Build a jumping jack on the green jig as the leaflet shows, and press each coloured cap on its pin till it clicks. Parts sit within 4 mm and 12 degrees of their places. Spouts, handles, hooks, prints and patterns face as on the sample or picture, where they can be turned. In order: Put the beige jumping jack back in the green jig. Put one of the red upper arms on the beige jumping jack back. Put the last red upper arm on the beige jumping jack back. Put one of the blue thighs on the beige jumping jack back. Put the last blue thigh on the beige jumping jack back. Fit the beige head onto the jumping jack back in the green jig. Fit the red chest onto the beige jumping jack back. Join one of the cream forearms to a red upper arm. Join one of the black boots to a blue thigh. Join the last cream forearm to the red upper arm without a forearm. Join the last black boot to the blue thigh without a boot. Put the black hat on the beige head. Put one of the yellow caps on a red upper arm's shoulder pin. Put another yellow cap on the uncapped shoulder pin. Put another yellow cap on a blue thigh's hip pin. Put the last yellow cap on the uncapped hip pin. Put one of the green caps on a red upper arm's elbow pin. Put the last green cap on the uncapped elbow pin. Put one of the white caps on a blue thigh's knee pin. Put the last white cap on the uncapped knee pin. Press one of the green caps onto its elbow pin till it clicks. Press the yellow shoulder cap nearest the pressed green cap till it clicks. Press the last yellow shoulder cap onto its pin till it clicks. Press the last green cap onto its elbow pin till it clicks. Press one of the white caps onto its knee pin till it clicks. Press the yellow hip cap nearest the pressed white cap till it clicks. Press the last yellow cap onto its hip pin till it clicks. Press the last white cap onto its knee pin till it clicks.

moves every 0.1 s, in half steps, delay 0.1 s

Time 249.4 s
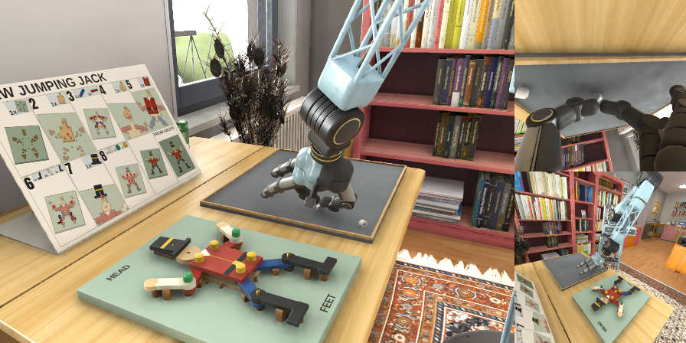C521 R534597459503583556409479535002t500485658i530617662m500510660r470620661e577441384

R503500510500456493500t500495500i500504497
R503500507502458494500r500504496
R503500507502464494500
R504500505502472497500
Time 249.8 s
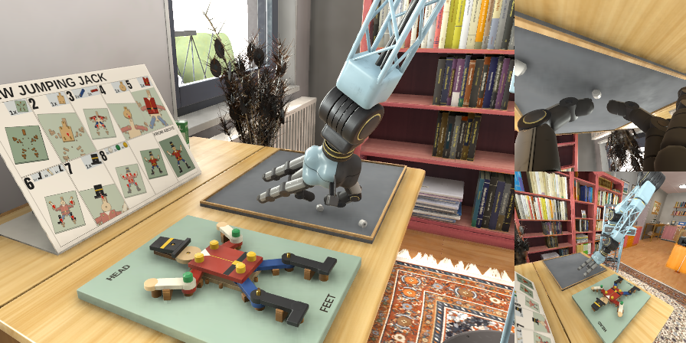C521 R534596461490583554401484506020t500478658i530625657m500521660r470623659e580441380

R502502504501486498500r500504496
Rr500503497
R497502500500500500500
hold
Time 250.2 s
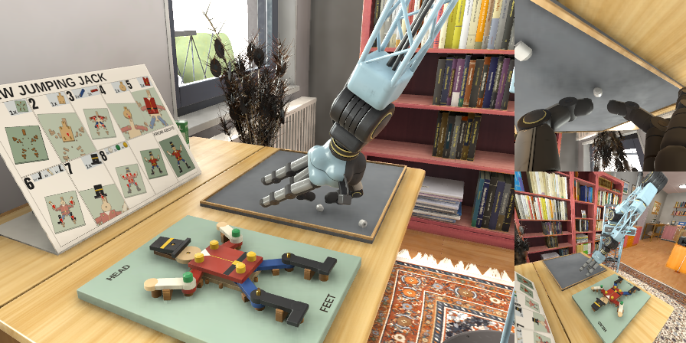C521 R534596461485583553401486494021t500477658i530625657m500521660r470622660e582442377

R500504500503494500500
R501514498507476500500r500503497
R502520497512460501500
R503522495512464501500
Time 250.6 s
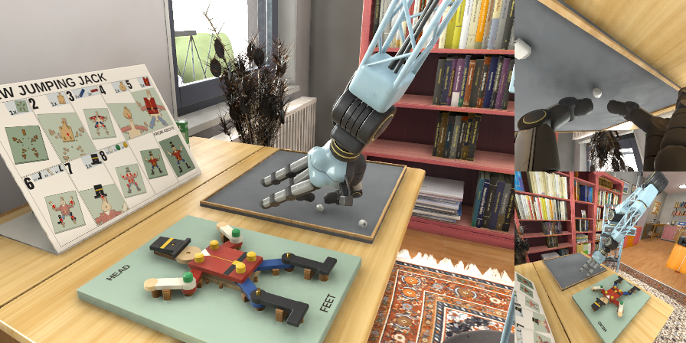C521 R534597462482582554402487487021t500477658i530625657m500521660r470621661e584445373

R501522498507478500500r500503497
R500518503
Rr500503497
R501504498r500503497
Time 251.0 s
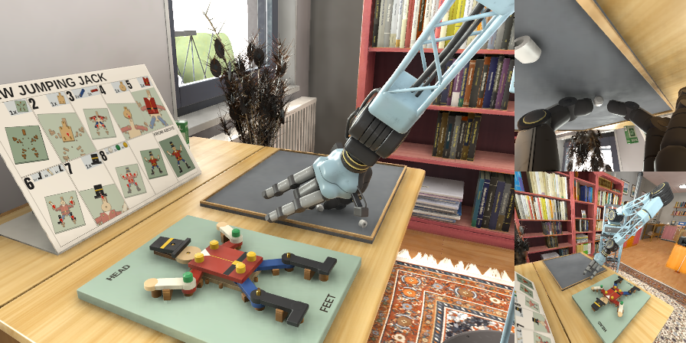C521 R534601461472579554406488469021t500477658i530625657m500521660r470619662e590458360

Rr500503497
Rt500501500m500499500r500507494
Rt500504500m500496500
Rt500505500m500495500
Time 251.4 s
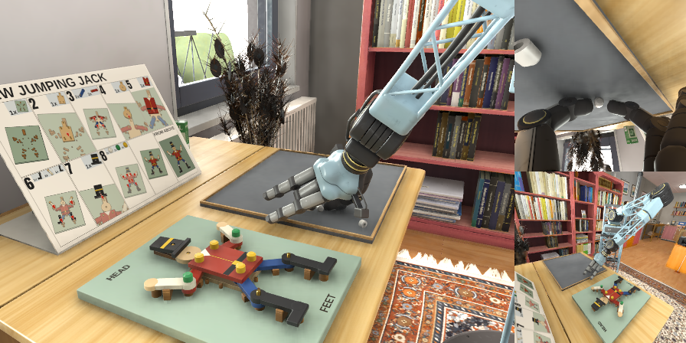C521 R534601461472579554406488469021t500477658i530625657m500521660r470618663e590459359

Rm500495500
Rt500504500m500495500
Rt500503500m500495500
Rt500503500m500495500
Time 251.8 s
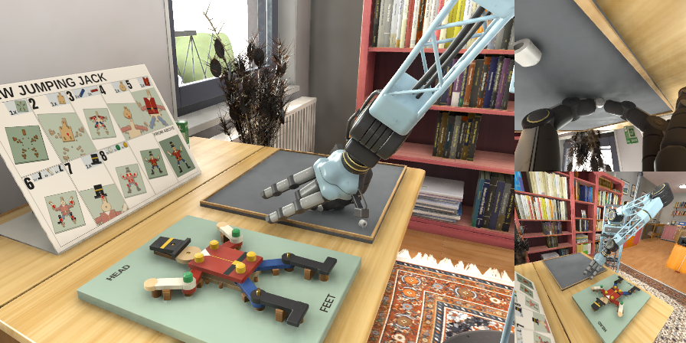C521 R534601461472579554406488469011t500482658i530625657m500515660r470624657e590459359

Rt500500499i500498502m500498499r500499500
Ri500495504r500497502
Ri500494505m500499498r500497503
Ri500495504r500499500
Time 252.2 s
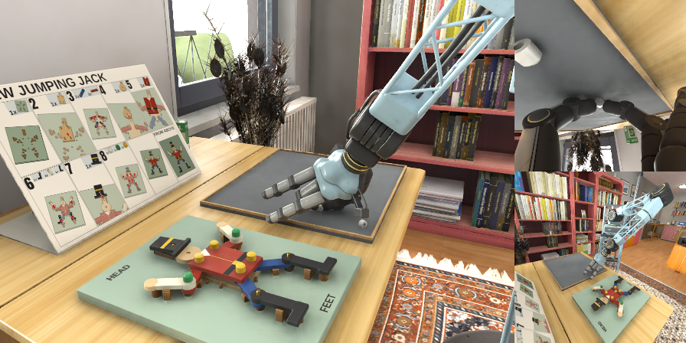C521 R534601461472579554406488469009t500482658i530623658m500514660r470620661e590459359

R500500500t500502499i500495504m500498499r500501499
R500496500
R500494500
R500492500i500498501
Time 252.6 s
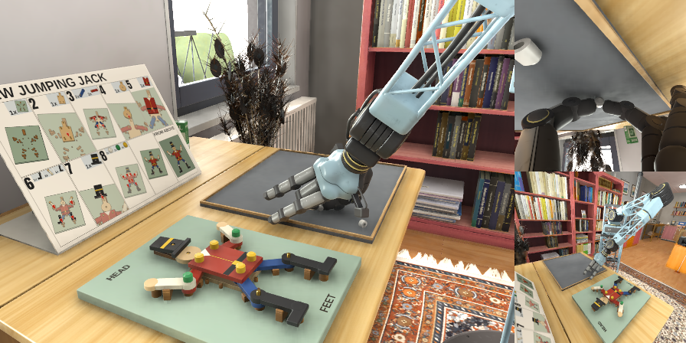C521 R534600461472579554406488469009t500482658i530617664m500514660r470616665e590458360

R500490500498502503500
R499486502493506507500
R499490502481516516500
R500496503470526525500
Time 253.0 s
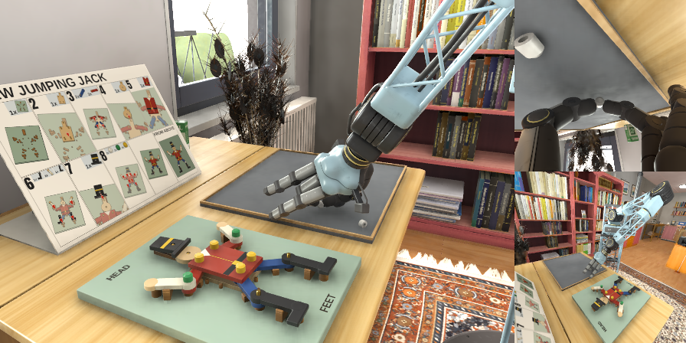C521 R534598461471580553405485471009t500482658i530614665m500514660r470616665e591455360

R500502503462532529500
R499502502459534530500e468438566
R500502503457536526500
R500502503455536525500
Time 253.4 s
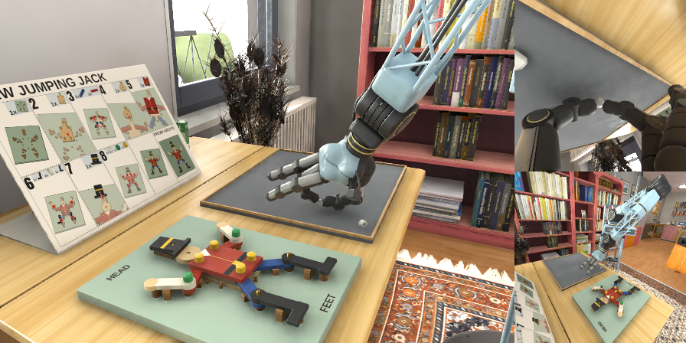C521 R534597461465585540407463497009t500482658i530615665m500514660r470616665e585448369

R500502503457534523500e458432607
R502502501455534522500
R502502501454534519500
R500502503454534516500e465442632
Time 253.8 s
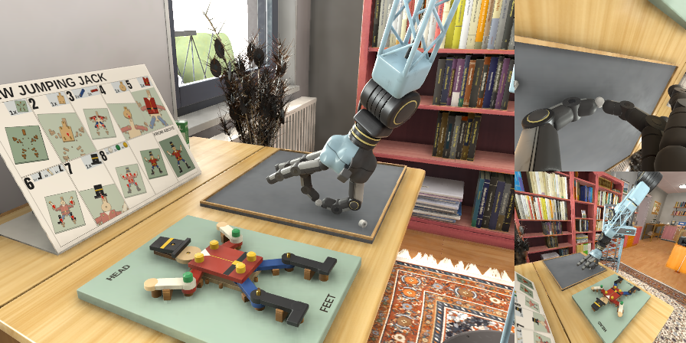C521 R534598460458588523418452533009t500482658i530615665m500514660r470616665e576438389

R500504503454534514500e472458615
R500504500452534512500e476474596
R500504500452534512500
R500504503453532511500e480474618
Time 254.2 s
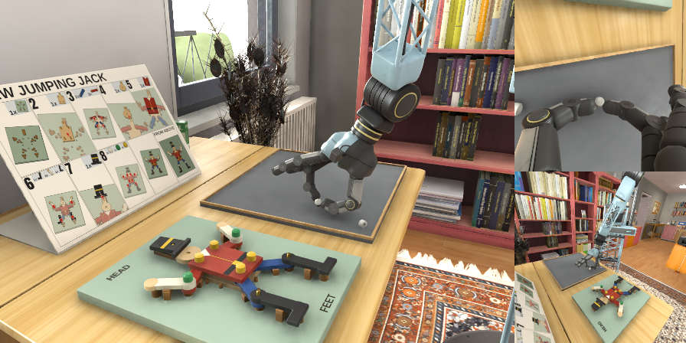C521 R534598460452587507436460565009t500482658i530615665m500514660r470616665e568433410

R500506503455530508500
R500510503460524504500
R500514500472518502500
R502516501484508501500
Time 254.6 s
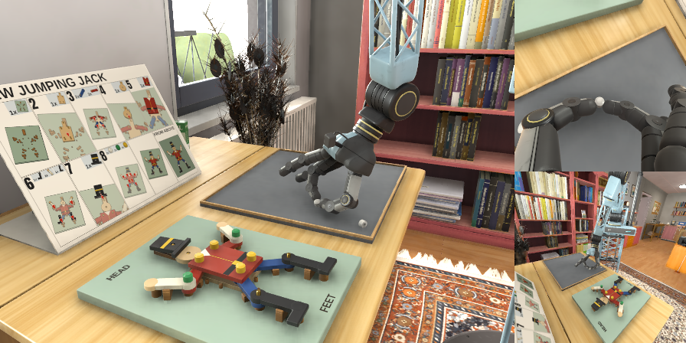C521 R534598460447584492455480587009t500482658i530615665m500514660r470616665e563432431

R503516500
R500512500
R500510500
hold
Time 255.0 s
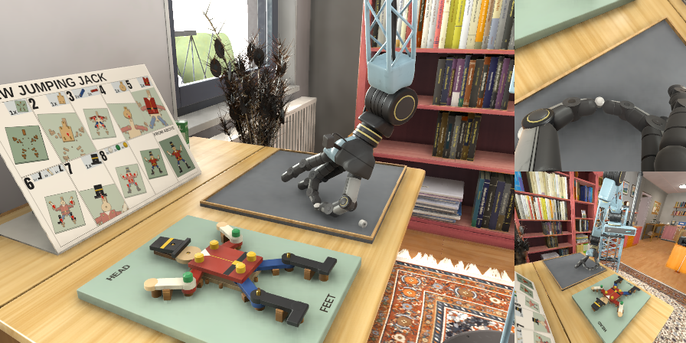C521 R534601460446583488458485590009t500482658i530615665m500514660r470616665e561434437

hold
hold
Rt500501500m500499500r500502499
Rt500501500m500499500r500501500
Rt500499500m500501500
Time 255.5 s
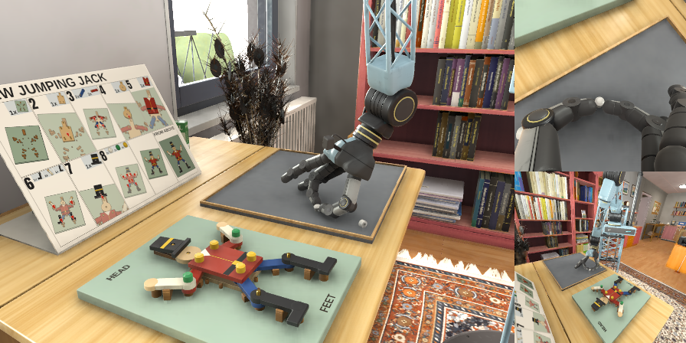C521 R534601460446583488458486590009t500482658i530615665m500514660r470616665e561435437

hold
Rt500498500m500502500
Rt500498500
Rt500496500m500504500
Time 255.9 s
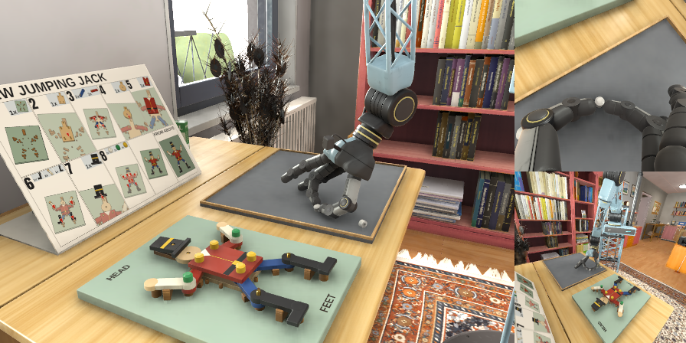C521 R534601460446583488458485590011t500481658i530615665m500515660r470615665e561435437

hold
Rt500496500
hold
hold
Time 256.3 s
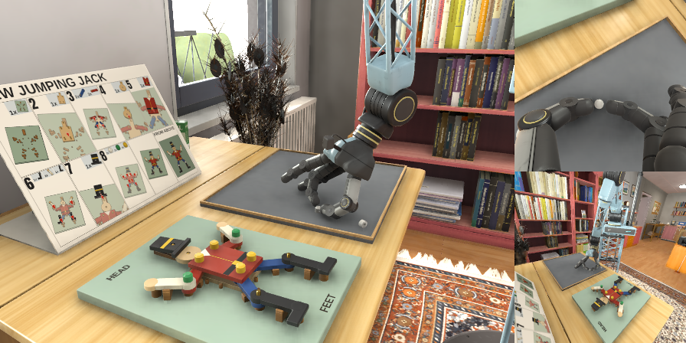C521 R534601460446583488458486590018t500477657i530615665m500519660r470615665e561435437

hold
R500500500
R500494500
R498486499502500497500t500500501i500502498m500501500r500503498e523462492
R498482499503502490500t500501501i500506496r500506495e533446492
R498484496505504479500t500502500i500507495r500507494e542436486
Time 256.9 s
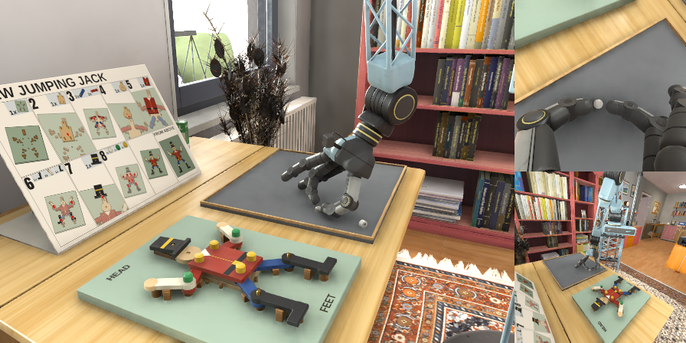C521 R534600460447584489458485590020t500476658i530615664m500519660r470615665e562433437

R498492499508506469500i500507495r500506494e544434490
R496496499511506464500r500505496e543434511
R496498499511506464500i500502498
R497498500510506468500i500501499
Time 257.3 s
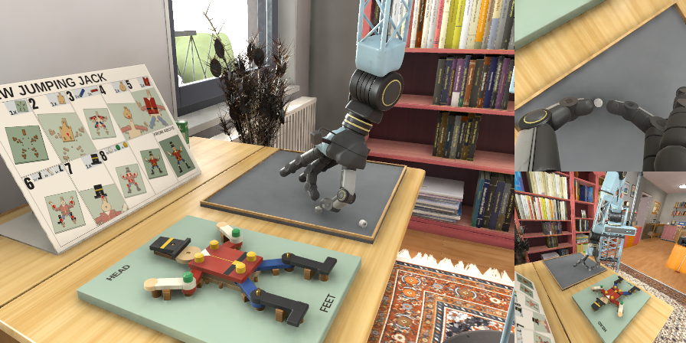C521 R534598460463593494459489590019t500478658i530624658m500520660r470623659e568424435

R497500500510506473500
R497500498509506474500i500503497
R497502500509504474500
R496500502509504474500
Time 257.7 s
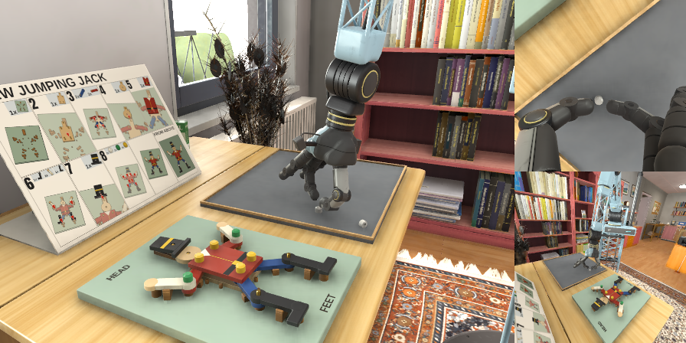C521 R534597460482598502461491592019t500478658i530622659m500520660r470625657e571419448

R497500500507504476500i500504496
Ri500504496
R501502498
hold
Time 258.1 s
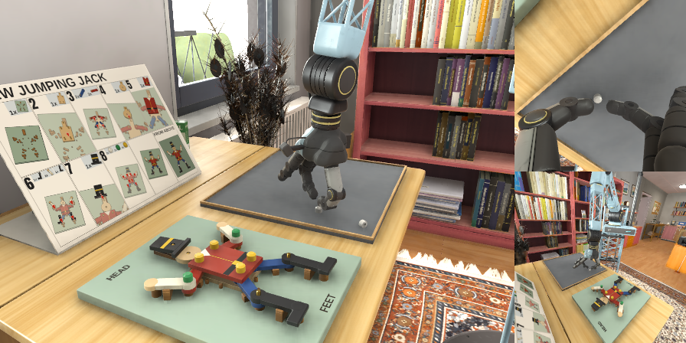C521 R533597460497600508462492592019t500478658i530622659m500520660r470625657e571420464

hold
R502514501495500497500
R503524500491500496500
R502528501492502497500
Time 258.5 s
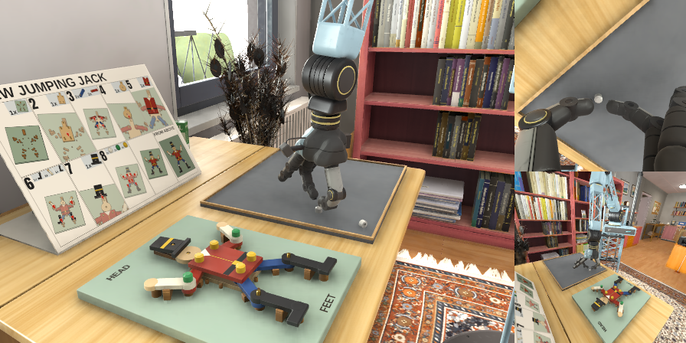C521 R534597460498600507462493592019t500478658i530622659m500520660r470625657e570421466

R500522500
R502514497
hold
hold
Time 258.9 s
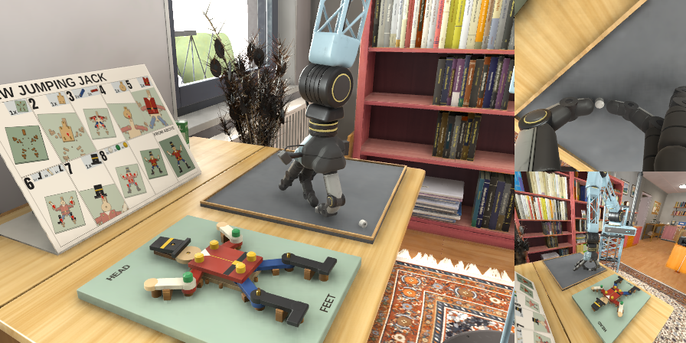C521 R534601460499600503462497593019t500478658i530622659m500520660r470625657e569425471

hold
Rt500502500i500503497m500498500
R500502500t500505500m500495500
Rm500495500
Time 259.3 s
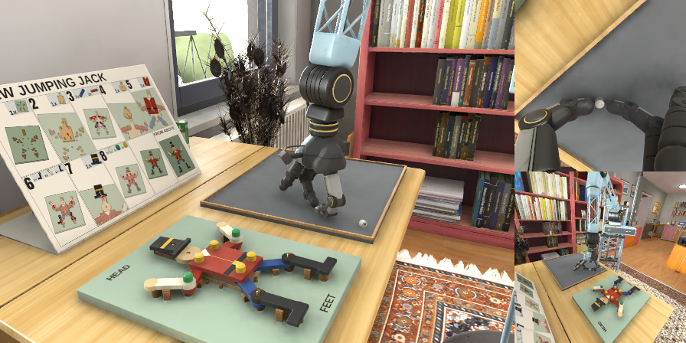C521 R534601460499600503462497593018t500478658i530622660m500519660r470625657e568425470

Rt500504500i500503497m500495500
Rt500504500m500495500
Rt500499500m500498499
Rt500499499i500501499m500498498r500497502
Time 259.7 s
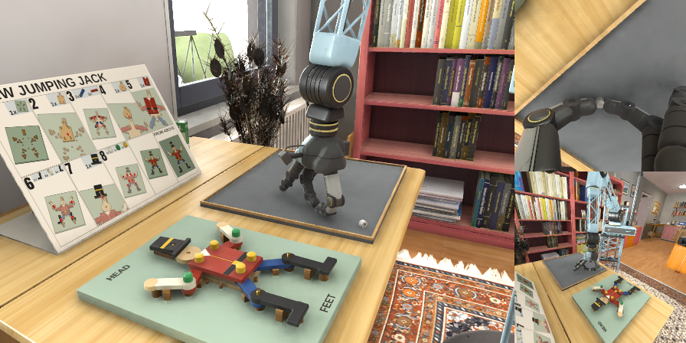C521 R534601460499600503462497593009t500482658i530621660m500515661r470625657e569424470

Rr500496504
R500502500t500502499i500499500m500497499r500494505
R500492500m500498500r500494505
R500480500i500501499r500496503
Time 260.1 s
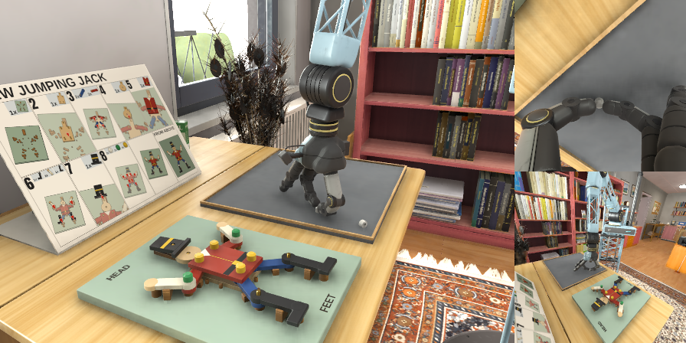C521 R534601460499600503462497593009t500481657i530618663m500513659r470621660e569424470

R500462500r500497502
R500450497r500498502
R495436487r500498501e551446529
R487430466e550446519
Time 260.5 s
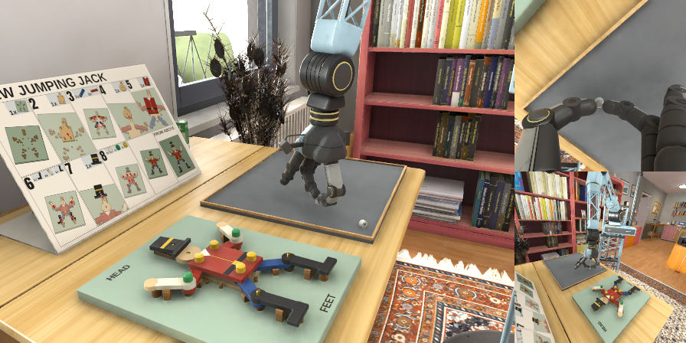C521 R534594460499600503462496593008t500482658i530615665m500513660r470616664e573419472

R479442441r500501499e533458494
R472464416r500501500e512476469
R466484402e497492456
R465494404
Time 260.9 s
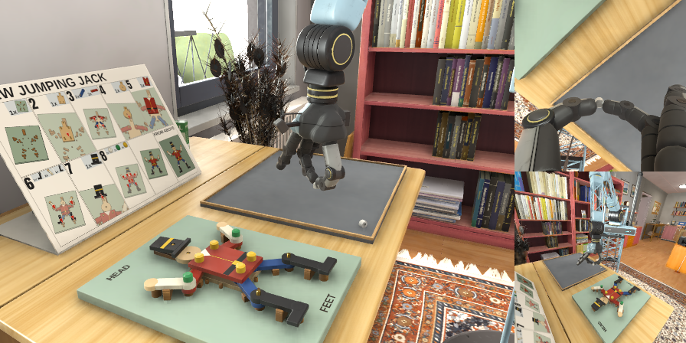C521 R530582449499600503462496593008t500482658i530615665m500513660r470616664e578412470

R466498402r500502498
R465500401
R466504402
R466506407e484516457
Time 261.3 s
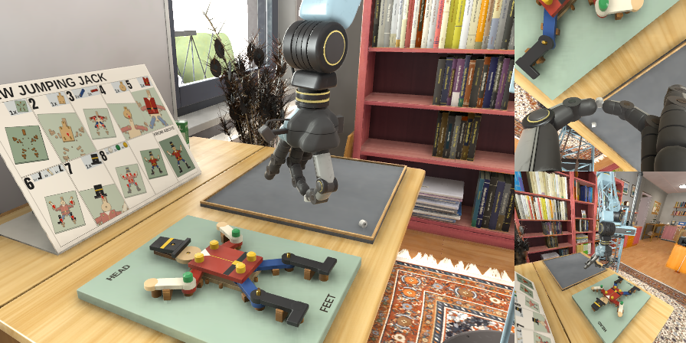C521 R523581429499600504462496593008t500482658i530615665m500513660r470615665e574415459

R468510411
R468514414
R472524419
R475530431
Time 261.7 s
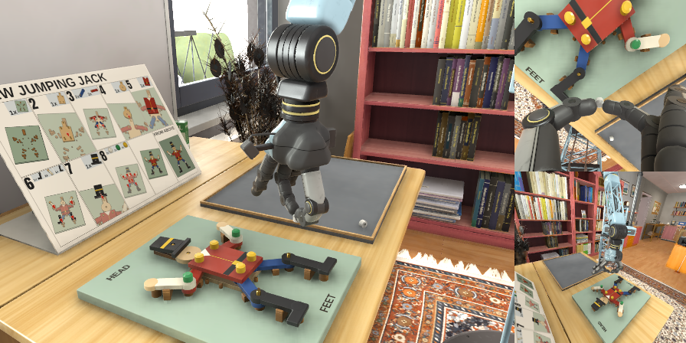C521 R516582411499600504463496593008t500482658i530615665m500513660r470614666e569421449

R486536458
R493534483
R500524497
hold
